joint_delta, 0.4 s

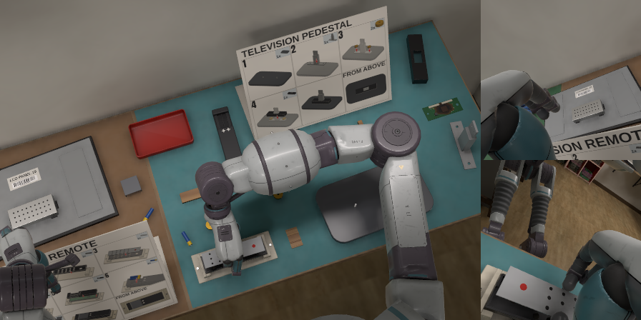R joints 129 41 -91 111 127 -83 -82, 562 -53 48, 1 1 -100, -87 50 -1, 18, tips 25 31 133, 25 85 135, 8 55 84. L joints 112 46 -27 105 61 -115 33, 741 330 336, 0 0 -100, -100 0 0, 119, tips 21 14 152, 30 -130 154, 6 -130 154. Torso joints 255. Base. Camera 156 164 1757, 32 -21 -92, -61 -79 -3

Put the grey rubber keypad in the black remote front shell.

R489501497500493508494498t499501500i500497499m500500500 B500500500
